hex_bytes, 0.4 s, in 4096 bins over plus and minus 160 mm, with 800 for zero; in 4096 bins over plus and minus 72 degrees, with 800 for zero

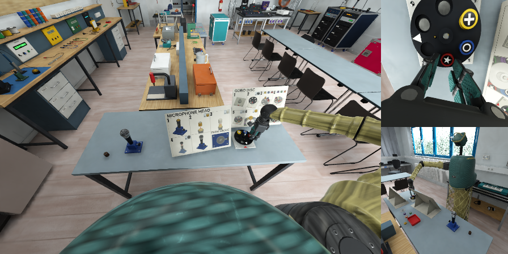R 448 733 536, 0 100 0, 28 0 96, 33. Base. Head -10 50. Camera 1650, 0 77 64, 100 0 0

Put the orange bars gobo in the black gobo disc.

8848636447FE80381C95A800800800800800
